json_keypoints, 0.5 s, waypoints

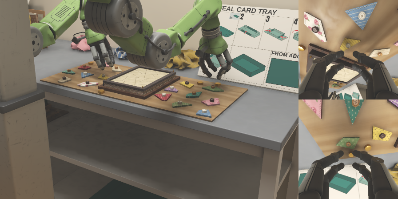R 622 -249 68, 34 -4 -94, 13 99 0, 21, tips 18 -18 147, 18 18 147, -18 18 147, -18 -18 147. L 501 148 65, 17 -30 -94, 87 50 0, 20, tips 18 18 147, 18 -18 147, -18 -18 147, -18 18 147. Base. Camera -603 -762 476, 78 51 -37, 55 -84 0
{"right": {"points": [581.7, -243.5, 180.6, 619.4, -269.1, 67.8, 624.7, -228.6, 67.8], "thumb": [18.4, -18.5, 146.6], "index": [18.4, 18.4, 146.6], "middle": [-18.4, 18.4, 146.6], "ring": [-18.4, -18.4, 146.6]}, "left": {"points": [480.2, 183.9, 177.6, 518.1, 158.2, 64.8, 483.0, 138.2, 64.9], "thumb": [18.4, 18.3, 146.7], "index": [18.4, -18.2, 146.8], "middle": [-18.4, -18.1, 146.8], "ring": [-18.4, 18.4, 146.6]}, "base": [0.0, 0.0, 0.000]}

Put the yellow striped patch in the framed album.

{"right": {"points": [581.8, -243.5, 180.7, 619.5, -269.2, 67.8, 624.8, -228.4, 67.8], "thumb": [18.4, -18.4, 146.6], "index": [18.4, 18.1, 146.9], "middle": [-18.4, 18.1, 146.9], "ring": [-18.4, -18.1, 146.9]}, "left": {"points": [477.9, 182.4, 146.3, 516.0, 156.8, 33.6, 480.5, 136.5, 33.6], "thumb": [18.4, 18.2, 146.8], "index": [18.4, -19.0, 146.6], "middle": [-18.4, -19.0, 146.6], "ring": [-18.4, 18.0, 146.6]}}
